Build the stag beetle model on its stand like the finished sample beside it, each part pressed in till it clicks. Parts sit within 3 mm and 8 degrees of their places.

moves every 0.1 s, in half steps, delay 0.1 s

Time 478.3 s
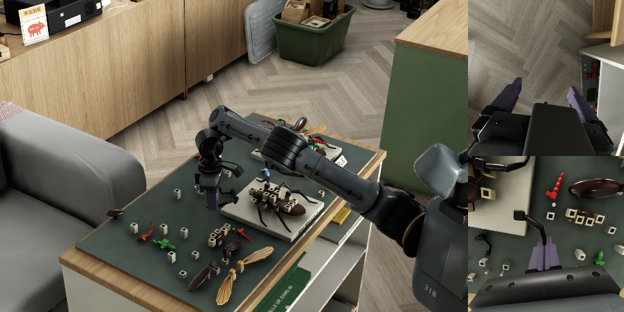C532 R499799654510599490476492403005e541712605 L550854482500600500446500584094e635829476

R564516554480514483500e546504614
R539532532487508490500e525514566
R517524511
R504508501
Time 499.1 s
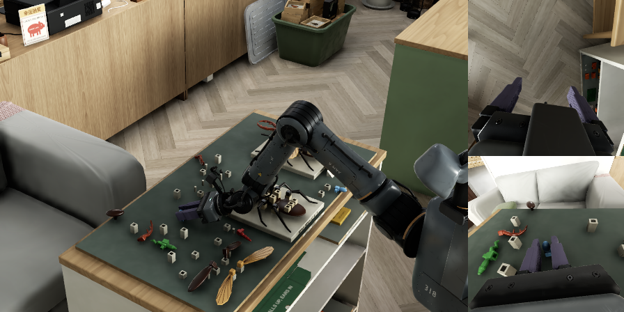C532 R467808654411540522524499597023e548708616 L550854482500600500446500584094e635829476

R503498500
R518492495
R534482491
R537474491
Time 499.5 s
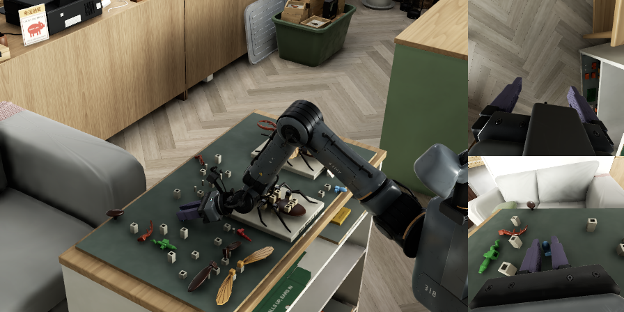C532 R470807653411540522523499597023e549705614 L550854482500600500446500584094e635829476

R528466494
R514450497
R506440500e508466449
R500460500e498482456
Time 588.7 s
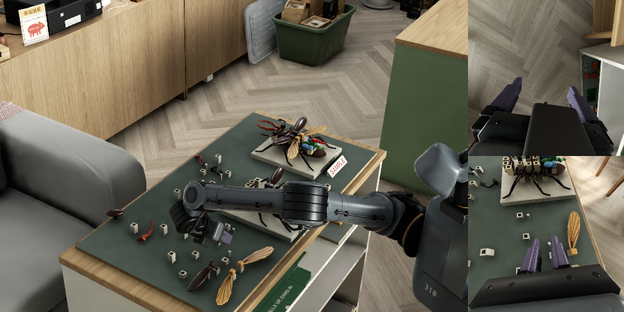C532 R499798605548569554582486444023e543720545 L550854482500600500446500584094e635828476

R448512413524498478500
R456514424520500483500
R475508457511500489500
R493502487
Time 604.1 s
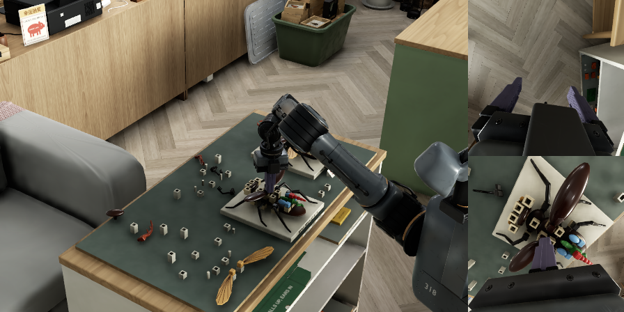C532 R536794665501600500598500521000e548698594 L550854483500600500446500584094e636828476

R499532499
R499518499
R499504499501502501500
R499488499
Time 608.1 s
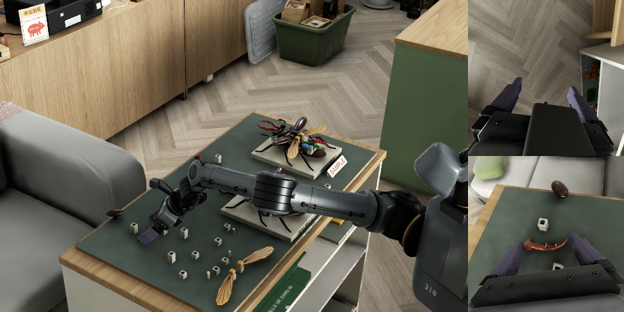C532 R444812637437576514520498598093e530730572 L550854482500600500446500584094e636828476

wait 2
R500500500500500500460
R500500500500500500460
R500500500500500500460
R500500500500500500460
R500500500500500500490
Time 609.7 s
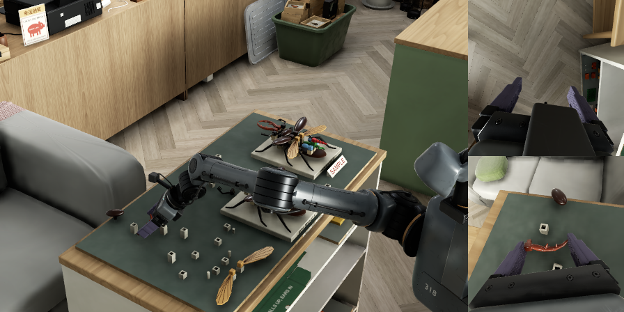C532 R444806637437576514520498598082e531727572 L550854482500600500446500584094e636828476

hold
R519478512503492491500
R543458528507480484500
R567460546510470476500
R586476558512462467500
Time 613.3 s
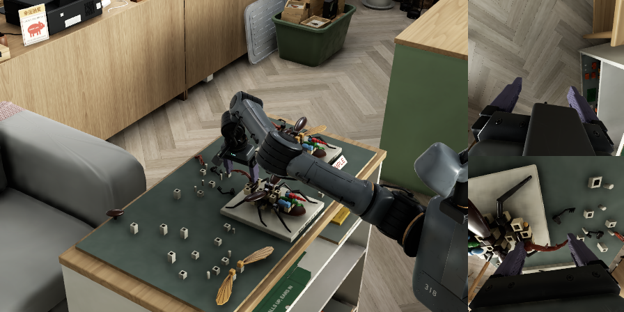C532 R516795686516596522416502554082e535721601 L550854482500600500446500584094e635828476

hold
hold
R500500500500500500510
R500500500500500500509
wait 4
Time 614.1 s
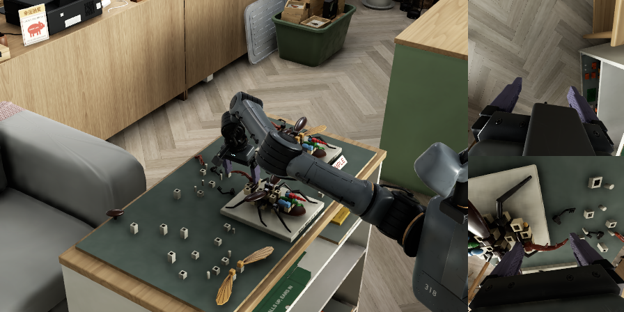C532 R516795686516596522416501554091e535721601 L550854482500600500446500584094e635828476

R500490497
R496474493
R494474494
R497486497
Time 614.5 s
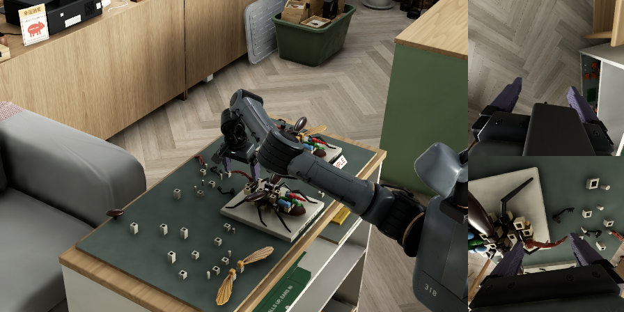C532 R515792685516596522416501554091e536719601 L550854482500600500446500584094e635828476

R513494493492502506460e514476508
R535490484478502517460e536446523
R546492481472502523460e546438536
R541504481475502520460e543450536
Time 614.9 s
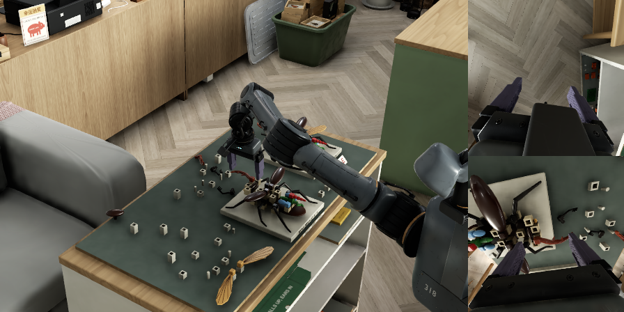C532 R521790682505599509416500555073e542710605 L550854482500600500446500584094e635828476

R525508485482500513460e532468528
R510504493492500506460e516486515
R501500499499500501460
R500500500500500500462
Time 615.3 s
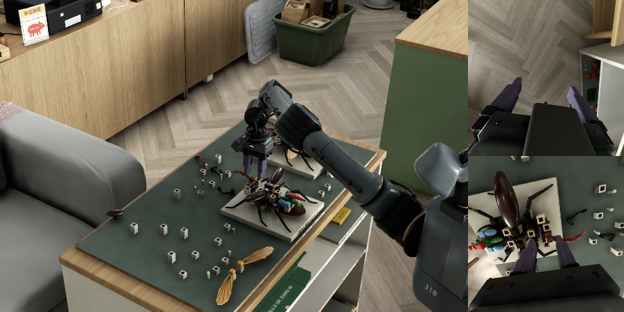C532 R525791680499600501417499555024e546706609 L550854482500600500446500584094e636828476

hold
hold
hold
hold
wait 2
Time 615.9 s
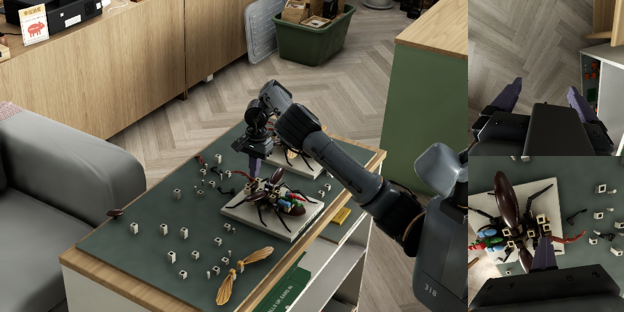C532 R525791680499600501417499555000e546706609 L550854482500600500446500584094e635828476

R500504500
R500512500
R500518500
R501522501
R501524501499500499500
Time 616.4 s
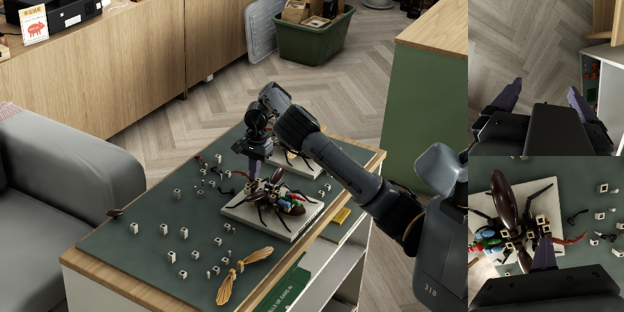C532 R525793680499600501416499555000e545707609 L550854482500600500446500584094e636828476

R503534500
R504538499
hold
R504530496
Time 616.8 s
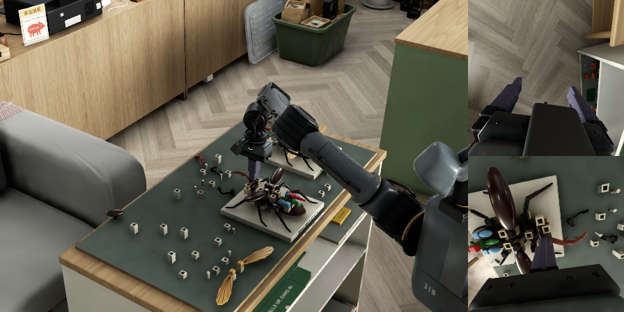C532 R524794681499600500416499554000e545707609 L550854483500600500446500584094e636828476

R506516494
R506502494
R504488496
R501482499
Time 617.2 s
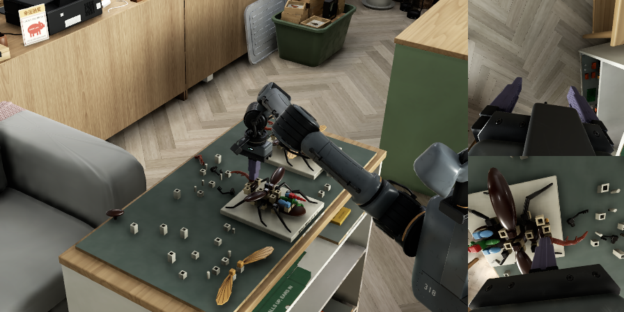C532 R525793680500600500416500555000e546707609 L550854482500600500446500584094e635829476

R499486501501500501500
hold
hold
hold
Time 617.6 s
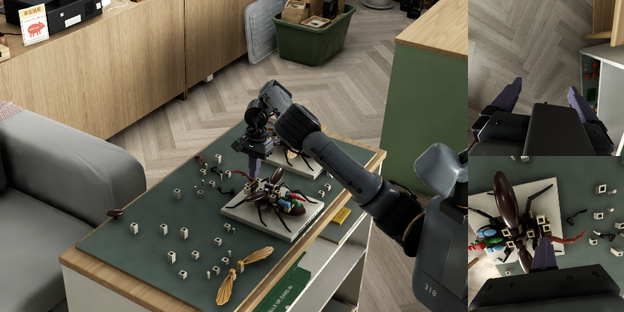C532 R525791680499600500416499555000e546706609 L550854482500600500446500584094e635828476

R500462500
R497428503501504499516e534458499
R489434514506518503500e537458502
R478464526509534508500
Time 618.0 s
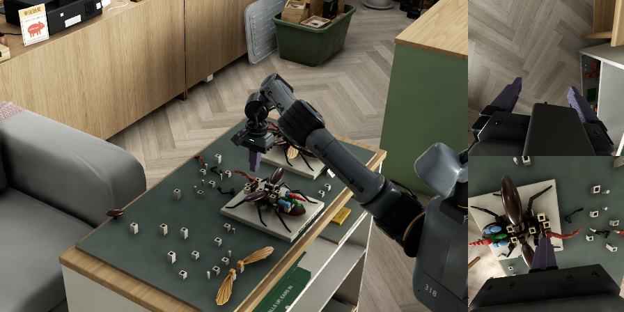C532 R524781681499600501418498557000e551700609 L550854482500600500446500584094e635828476

R467496540513554513500
R458520552517568517500
R454530556517574522500
R456532557516574524500
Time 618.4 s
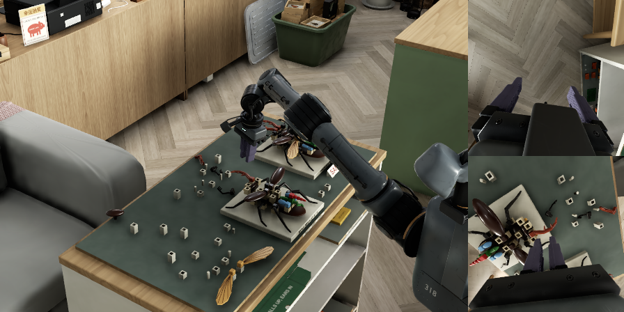C532 R517781690492599514451484586016e551701610 L550854482500600500446500584094e635829476

R456534560516574527500
R454532559515574531500
R453530557513572535500
R454532559510570538500
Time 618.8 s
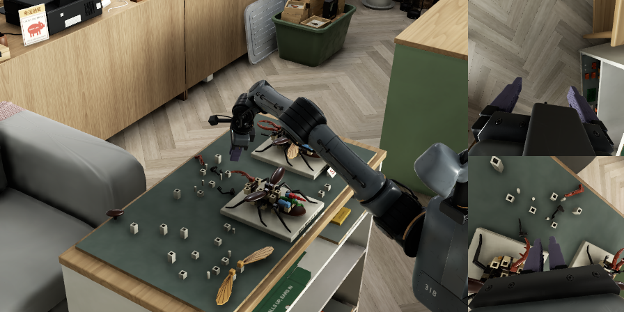C532 R506788703483594531509470595016e549705613 L550854482500600500446500584094e635829476

R456532557509568539500e499518527
R454530559508568544500
R454530559506566548500
R456530557505564549500
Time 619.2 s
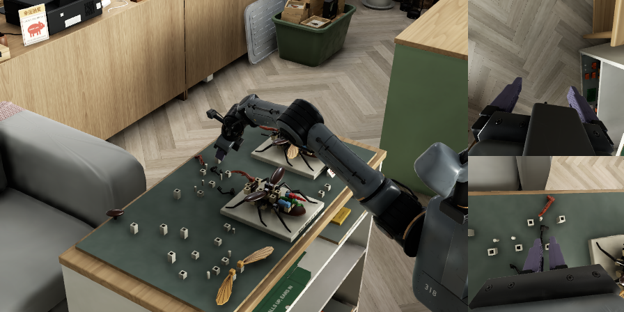C532 R496795716476585547563477574016e549710621 L550854482500600500446500584094e635828476

R454530556505560552500
R454532556505558552500
R463536547504548545500
R474540536502536535500
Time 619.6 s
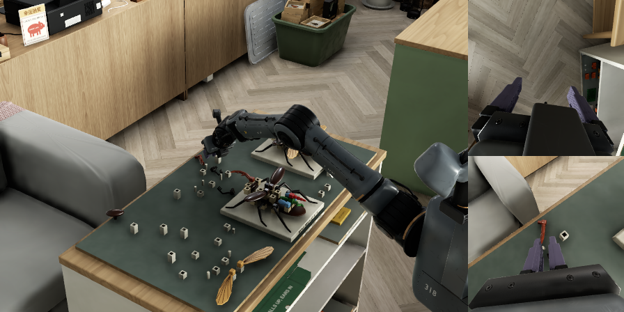C532 R486801728470573561592506538016e548720629 L550854482500600500446500584094e635828476

R486528520502520518500
hold
R500500500501500501500
hold
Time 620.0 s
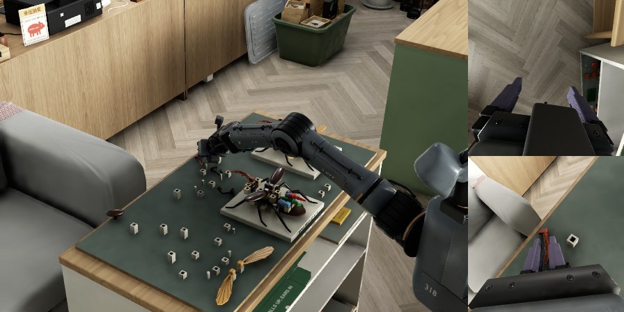C532 R484806731469569566595517526016e547724631 L550854482500600500446500584094e635828476

hold
R494510509499498501500
R489520517497498503500
R490524521
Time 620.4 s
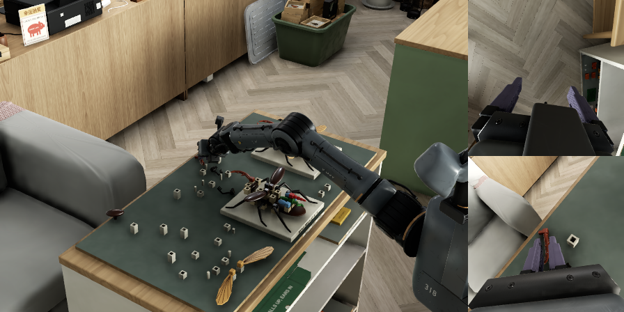C532 R483807733468569565595518527016e548727633 L550854482500600500446500584094e635828476

R490520521
R492516514
R494510509
hold
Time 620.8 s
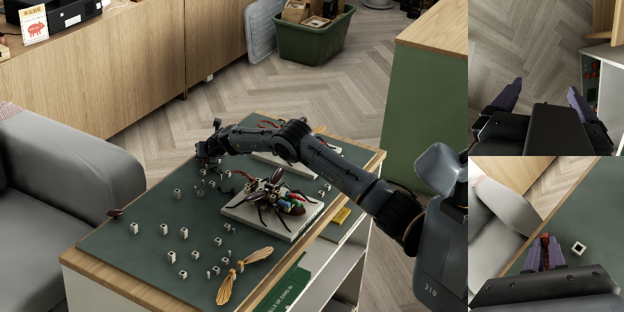C532 R481811737468569565594519527016e548733636 L550854482500600500446500584094e635828476

R500502503
R500502503500500500484
hold
R501502501
hold
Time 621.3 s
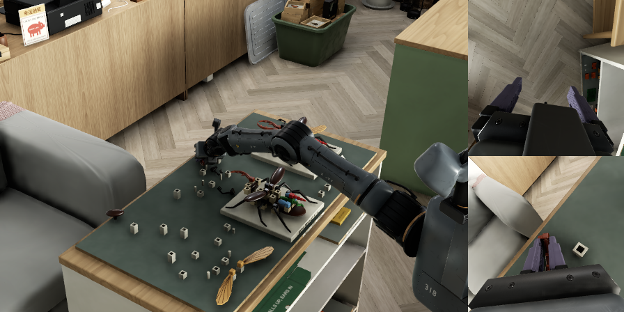C532 R481811737468569564594519527009e548734636 L550854482500600500446500584094e635828476

hold
hold
R501498501
R501490501
R500480500
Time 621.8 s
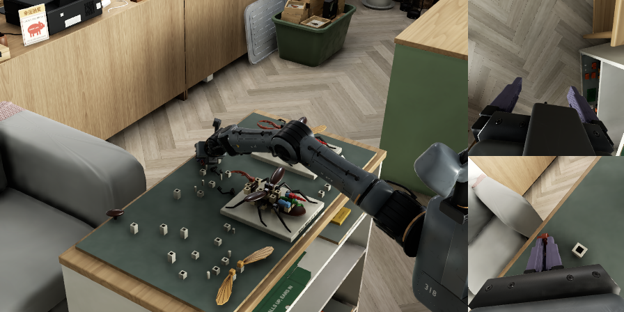C532 R481811737468569565594519527009e548733636 L550854482500600500446500584094e635828476

R497472500
R497474500
hold
hold
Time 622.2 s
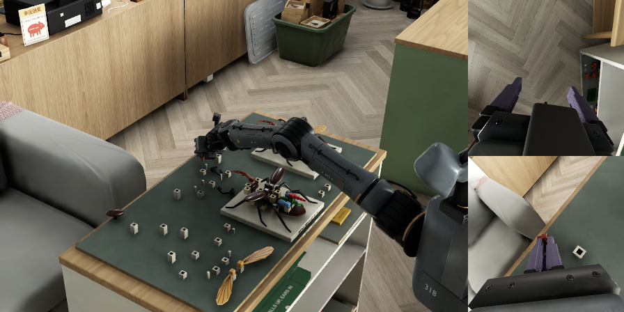C532 R481806737468569565594519527009e548731635 L550854482500600500446500584094e635828476

hold
R495484479510488490500
R489470459524476478500
R482476441535466467500e462466424
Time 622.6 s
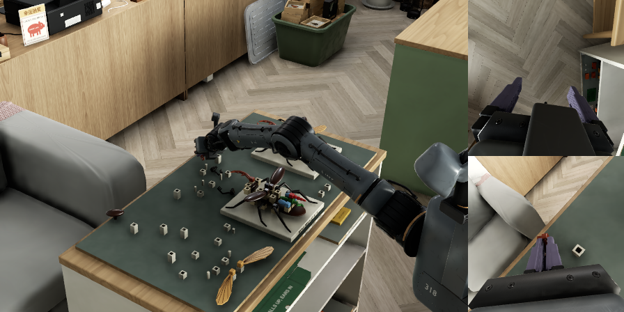C532 R480803733467566567593509537009e545726629 L551854483500600500446500584094e635828476

R482494427542460460500
R482498421545460457500
R480498420545460454500
R479498421545462454500
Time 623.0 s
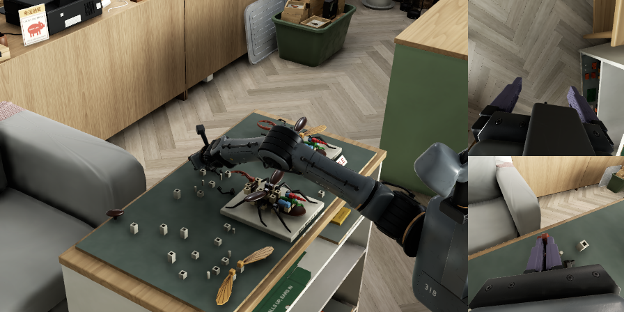C532 R476801716464553577573465559009e535725607 L550854482500600500446500584094e635828476

R479496421545464454500e466530392
R479496421546466453500e473540393
R480496420547470451500e478552390
R482496421550472451500e487562390
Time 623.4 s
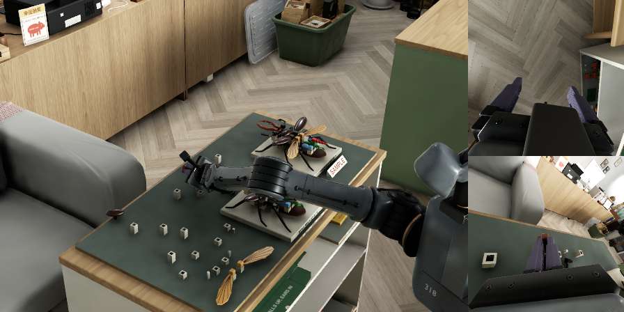C532 R472801698460538583537424553009e528734582 L550854482500600500446500584094e635828476

R480496423549474450500e496566398
R480502428545480454500e503568411
R483506439539484463500e507560429
R492506465524490478500e506538459
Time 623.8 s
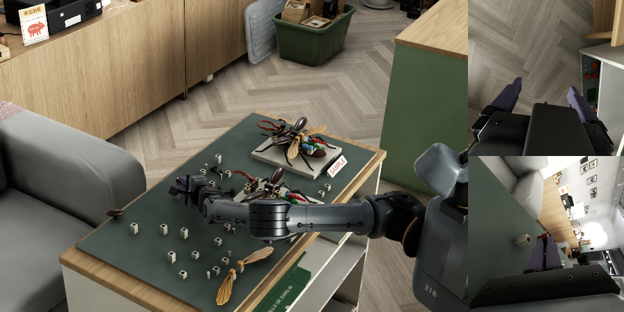C532 R468801682456524587499403526009e529748563 L550854482500600500446500584094e635829476

R498502490
R499498501501500499500
hold
hold
